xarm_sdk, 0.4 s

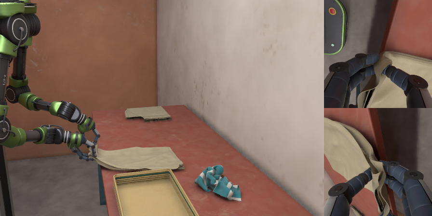R 366 -63 856, 62 8 -78, -78 13 -61, 0, tips 0 -10 146, 12 7 147, -12 6 148. L 377 76 859, 24 0 -97, 96 14 24, 0, tips 0 5 142, 12 -8 145, -12 -8 145. Base. Camera 336 -1616 1539, 23 93 -28, 97 -24 0
right.set_servo_cartesian([366.0, -62.8, 856.1, -142.2, 8.5, -93.1])
right.set_gripper_position(0)
right.move_thumb(0.0, -10.4, 146.0)
right.move_index(11.5, 6.8, 147.2)
right.move_middle(-11.5, 6.2, 147.7)
left.set_servo_cartesian([376.8, 75.9, 858.9, 166.3, 2.1, 97.8])
left.set_gripper_position(0)
left.move_thumb(0.0, 5.4, 141.8)
left.move_index(11.5, -7.6, 144.8)
left.move_middle(-11.5, -8.2, 144.9)
base.move(0.0, 0.0, 0.0)

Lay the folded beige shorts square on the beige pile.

right.set_servo_cartesian([360.8, -63.0, 864.3, -143.6, 8.4, -93.3])
right.move_thumb(0.0, 15.5, 131.7)
right.move_index(11.5, -13.0, 136.7)
right.move_middle(-11.5, -14.8, 136.7)
left.set_servo_cartesian([370.9, 75.9, 867.4, 165.9, 2.3, 97.8])
left.set_gripper_position(1)
left.move_thumb(0.0, -8.6, 134.3)
left.move_index(11.5, 5.2, 138.8)
left.move_middle(-11.5, 5.4, 138.7)
base.move(-0.1, 0.1, 0.0)
